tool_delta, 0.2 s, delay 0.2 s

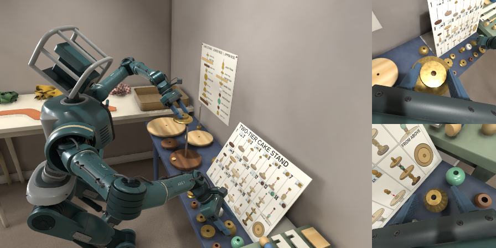R 184 698 601, 66 71 -24, -35 0 -94, 71. L 5 467 1032, 62 71 -33, -46 -1 -89, 55. Base. Camera 735, 2 45 89, 100 -4 0

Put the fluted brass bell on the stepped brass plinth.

R487500513500500500473 L508501528500501500487 B500500500
